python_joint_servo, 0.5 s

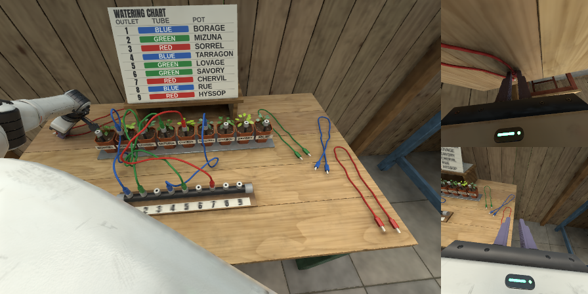R joints 41 98 -45 110 124 -32 -36, 515 -380 285, 70 45 -56, 54 -84 0, 24. L joints 46 67 -75 37 -130 59 99, 302 864 18, -22 67 -71, -95 -31 0, 15. Torso joints 405. Base. Head 28 50. Camera 138 36 569, 57 30 -77, 47 -88 0
right.servo_j([0.708, 1.718, -0.793, 1.928, 2.160, -0.559, -0.627])
right.gripper.move(0.024)
left.servo_j([0.808, 1.175, -1.300, 0.644, -2.273, 1.027, 1.731])
left.gripper.move(0.015)
torso.move(0.405)
base.move(0.000, 0.000, 0.000)
head.move(0.489, 0.874)

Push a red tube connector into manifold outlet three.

right.servo_j([0.707, 1.718, -0.792, 1.928, 2.157, -0.559, -0.624])
left.servo_j([0.807, 1.178, -1.301, 0.649, -2.273, 1.028, 1.734])
left.gripper.move(0.000)
head.move(0.486, 0.873)
